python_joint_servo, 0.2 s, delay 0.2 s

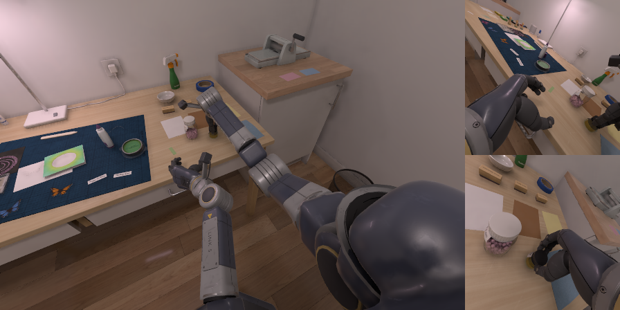R joints 11 61 -26 46 0 -72 40, 727 -264 48, 4 1 -100, 86 -50 3, 28, tips 14 25 124, 25 69 125, 6 68 124, -11 43 56, -22 42 51. L joints -91 50 76 74 -105 -39 138, 567 -105 65, 80 -42 -42, -47 -88 0, 61, tips 15 -9 124, 23 -85 125, 6 -85 125, -10 -40 65, -22 -39 60. Torso joints 454. Camera 104 -38 566, 61 -32 -72, -46 -89 0
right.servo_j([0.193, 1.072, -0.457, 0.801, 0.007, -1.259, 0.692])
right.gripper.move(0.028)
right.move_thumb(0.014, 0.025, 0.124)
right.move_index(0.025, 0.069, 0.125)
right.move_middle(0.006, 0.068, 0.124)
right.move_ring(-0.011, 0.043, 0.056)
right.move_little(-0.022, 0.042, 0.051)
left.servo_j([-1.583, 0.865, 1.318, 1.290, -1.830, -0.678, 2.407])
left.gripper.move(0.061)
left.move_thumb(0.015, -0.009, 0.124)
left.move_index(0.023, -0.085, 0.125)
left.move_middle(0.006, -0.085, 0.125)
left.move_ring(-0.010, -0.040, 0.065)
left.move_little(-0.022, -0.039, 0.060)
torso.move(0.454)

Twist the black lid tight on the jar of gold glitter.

right.servo_j([0.190, 1.074, -0.457, 0.792, 0.006, -1.254, 0.694])
right.gripper.move(0.013)
right.move_thumb(0.017, 0.056, 0.113)
right.move_index(0.022, 0.052, 0.120)
right.move_middle(0.006, 0.054, 0.119)
left.servo_j([-1.580, 0.865, 1.317, 1.287, -1.831, -0.678, 2.407])
left.move_middle(0.007, -0.085, 0.125)
left.move_ring(-0.010, -0.040, 0.066)
left.move_little(-0.021, -0.039, 0.060)
